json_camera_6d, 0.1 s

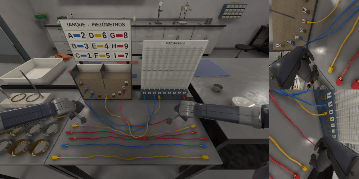R 310 178 663, 53 66 53, -24 -48 84, 4, tips 18 33 107, 18 61 108, 6 43 74, -10 40 66, -21 40 59. L -371 161 650, -52 64 57, -30 48 -82, 7, tips 18 -31 106, 18 -62 108, 7 -43 74, -10 -40 66, -21 -40 59. Base. Head 0 41. Camera 623, 0 -75 -66
{"right": {"position": [0.310, 0.178, 0.663], "rotation": [-0.813, 0.573, 0.102, -0.235, -0.485, 0.843], "gripper": 0.004, "thumb": [0.018, 0.033, 0.107], "index": [0.018, 0.061, 0.108], "middle": [0.006, 0.043, 0.074], "ring": [-0.010, 0.040, 0.066], "little": [-0.021, 0.040, 0.059]}, "left": {"position": [-0.371, 0.161, 0.650], "rotation": [0.800, 0.597, 0.056, -0.304, 0.484, -0.820], "gripper": 0.007, "thumb": [0.018, -0.031, 0.106], "index": [0.018, -0.062, 0.108], "middle": [0.007, -0.043, 0.074], "ring": [-0.010, -0.040, 0.066], "little": [-0.021, -0.040, 0.059]}, "base": [0.000, 0.000, 0.000], "head": [0.000, 0.720]}

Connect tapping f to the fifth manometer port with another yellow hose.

{"right": {"position": [0.337, 0.201, 0.650], "rotation": [-0.823, 0.466, 0.325, -0.004, -0.576, 0.817], "gripper": 0.005, "thumb": [0.017, 0.032, 0.106], "index": [0.018, 0.062, 0.108], "middle": [0.006, 0.043, 0.074], "ring": [-0.010, 0.040, 0.066], "little": [-0.021, 0.040, 0.059]}, "left": {"position": [-0.374, 0.189, 0.649], "rotation": [0.811, 0.518, 0.273, -0.109, 0.591, -0.799], "gripper": 0.007, "thumb": [0.018, -0.031, 0.106], "index": [0.018, -0.062, 0.108], "middle": [0.007, -0.043, 0.074], "ring": [-0.010, -0.040, 0.066], "little": [-0.022, -0.040, 0.058]}, "base": [0.000, 0.000, 0.000], "head": [-0.003, 0.719]}
